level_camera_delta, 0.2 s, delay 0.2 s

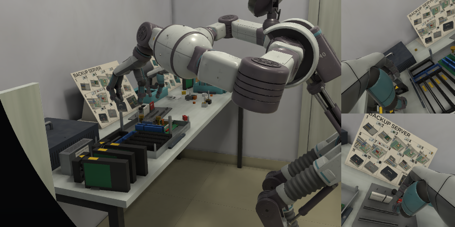R -103 430 1778, -12 99 -4, -87 -9 48, 9, tips 21 37 153, 23 79 155, 9 54 92. L -160 310 1228, -1 100 0, 92 1 -39, 63, tips 22 -17 153, 30 -99 154, 6 -100 154. Base. Camera 1325, -1 29 96, 100 4 0

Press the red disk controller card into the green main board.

R487512560509497498500t500500500i500500500m500500500 L500500500t500500500i500501500m500500500 B500500500
